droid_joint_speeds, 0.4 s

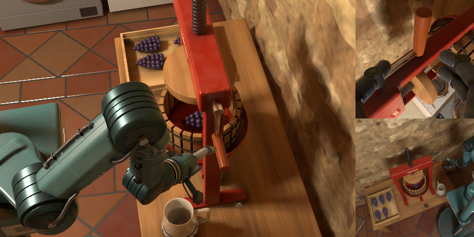R joints 53 -64 44 146 156 62 14, 465 32 1097, 63 49 -61, -65 -9 -75, 50, tips 0 -33 122, 10 31 123, -10 31 123. Torso joints 899. Camera 347 -553 2137, 6 56 -82, 98 -17 -4

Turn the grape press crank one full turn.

[-0.26, 0.22, 0.35, -0.47, 0.01, -0.29, 0.37, 0.54, 0.000, 0.003, 0.000, 0.000, 0.000, 0.000, 0.000, 0.000, 0.000, 0.000]
